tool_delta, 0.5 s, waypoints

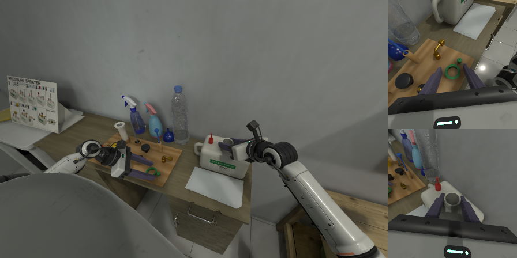R 144 444 434, -31 59 75, 93 0 38, 49. L -195 561 375, 62 76 20, 31 0 -95, 66. Base. Head 36 40. Camera 593, 0 64 77, 100 0 0

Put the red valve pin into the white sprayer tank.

R500500500500500500512 L500500500500500500449 B500500500 E499500
